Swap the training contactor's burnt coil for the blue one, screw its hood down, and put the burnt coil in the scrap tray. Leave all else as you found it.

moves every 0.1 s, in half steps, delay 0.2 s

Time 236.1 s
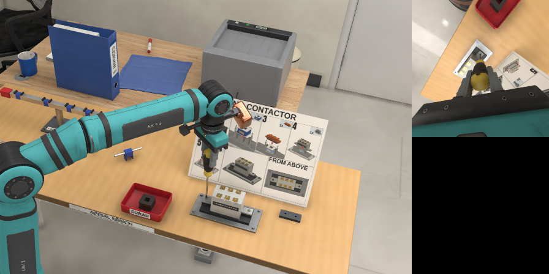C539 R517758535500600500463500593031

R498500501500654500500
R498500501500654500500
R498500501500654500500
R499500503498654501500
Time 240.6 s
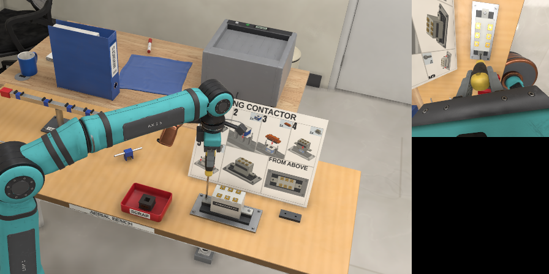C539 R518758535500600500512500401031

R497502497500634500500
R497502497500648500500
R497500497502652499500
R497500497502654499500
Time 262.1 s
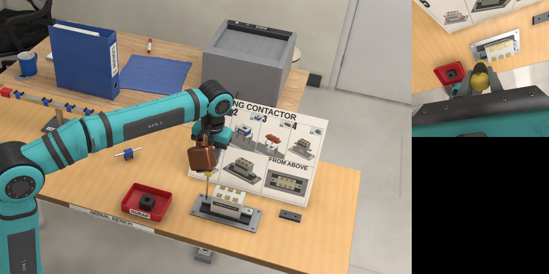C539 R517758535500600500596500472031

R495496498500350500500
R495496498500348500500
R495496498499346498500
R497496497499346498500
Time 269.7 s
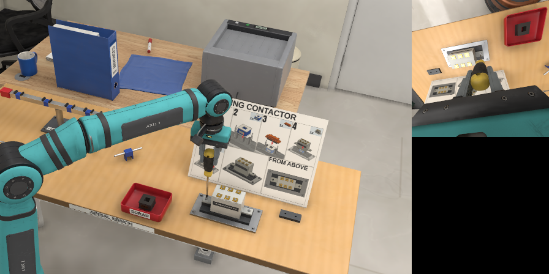C539 R517758535501600500400501506031

R498496501500348500500
R500498500498346501500
R500498500498346501500
R498498501498346501500
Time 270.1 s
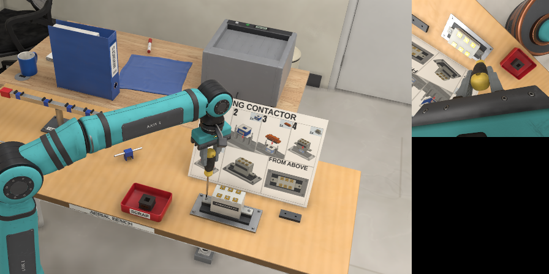C539 R517758535501600501428501430031

R498500501498350501500
R496504501499366498500
R498506501499442498500
R497506499500530500500
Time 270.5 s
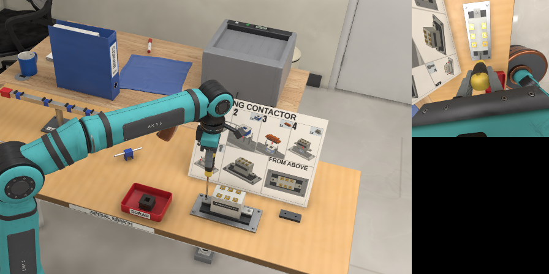C539 R518758535500600500501500400031

R497504499500602500500
R497504497500636500500
R497504497500648500500
R497504497502654499500
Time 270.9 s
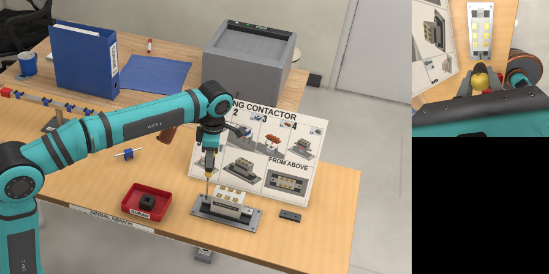C539 R518759535500600500473500404031

R497502497502654499500
R497502497502656499500
R495502498502654499500
R495502498502656499500
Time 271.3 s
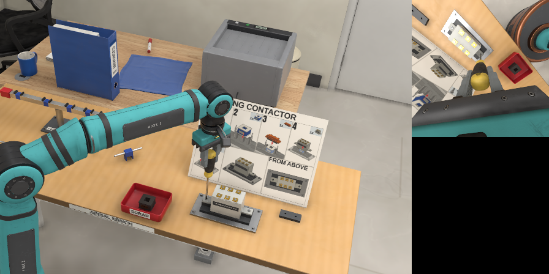C539 R517759535500600500411500455031

R496502500501654497500
R496502500502656499500
R496502500502656499500
R496502500501652497500
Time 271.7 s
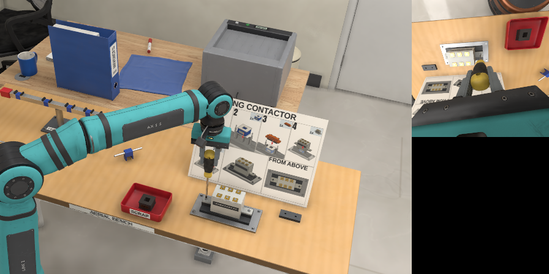C539 R517759535500600500407500535031

R496502501499634498500
R496502501499614498500
R498502501499600498500
R498502501499592498500
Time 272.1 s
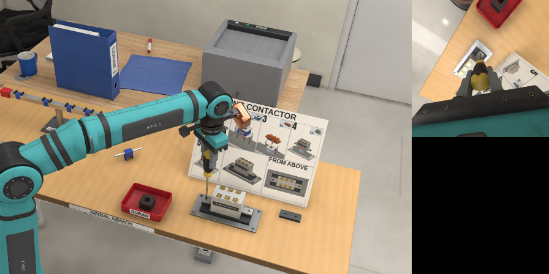C539 R517759535500600500456500590031

R498502501499590498500
R498502501499588498500
R498502501499588498500
R498502501499588498500
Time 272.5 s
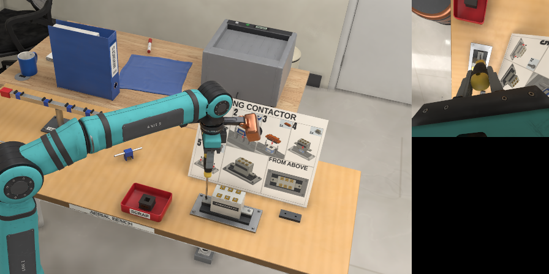C539 R517759535500600500503500600031

R498502501499588498500
R498502501499588498500
R498502501499586498500
R498502501499586498500
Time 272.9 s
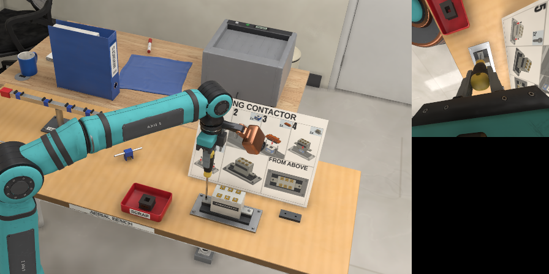C539 R517759535500600500548500588031

R500502500499588498500
R499502498500584500500
R499502498500562500500
hold
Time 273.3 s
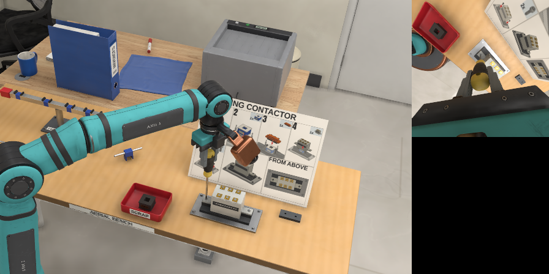C539 R517759535500600500582500558031

R497502499499516498500
hold
hold
hold
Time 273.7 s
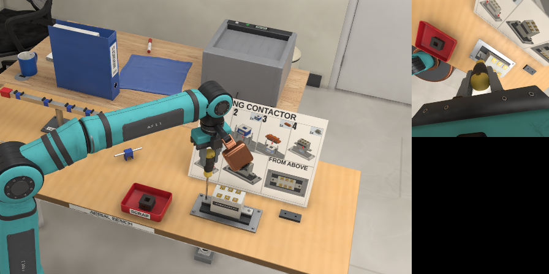C539 R517759535500600500589500545031

R497502499499528498500
R500502500500554500500
R500502500500576500500
R500502500500584500500
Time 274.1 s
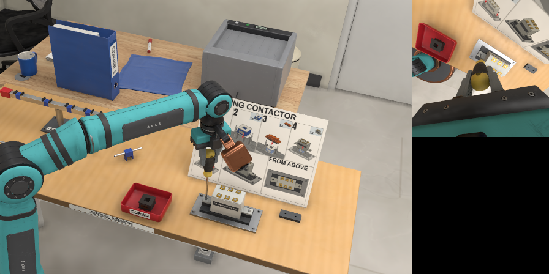C539 R517759535500600500594500535031

R499502498499586498500
R497502499499584498500
R499502498500562500500
R499502498500538500500
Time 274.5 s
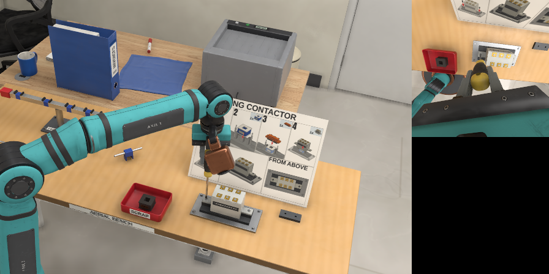C539 R517759535500600500600500492031

hold
hold
hold
hold
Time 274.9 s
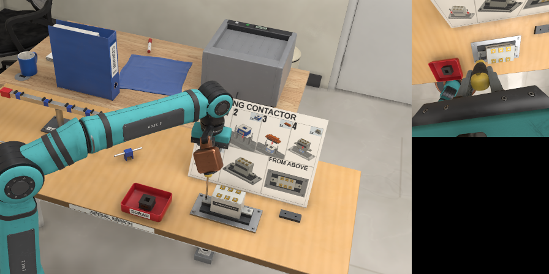C539 R517759535500600500597500477031

R497482499
R496460500497498499500
R491432499496468500500
R480408499493434499500
R465422503490400497500
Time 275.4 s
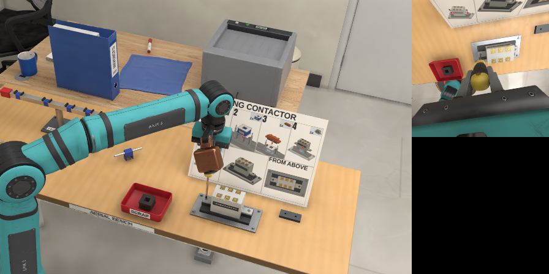C539 R517756535500600499598500480031

R450448509488384498500
R425472512488374496500
R406492518489370494500
R394506521490368491500
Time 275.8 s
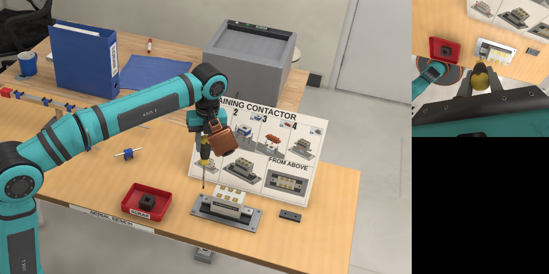C539 R511746537503600494593500536031

R389514525491368488500
R387516525493368488500
R386516528495368487500
R384516529499368486500
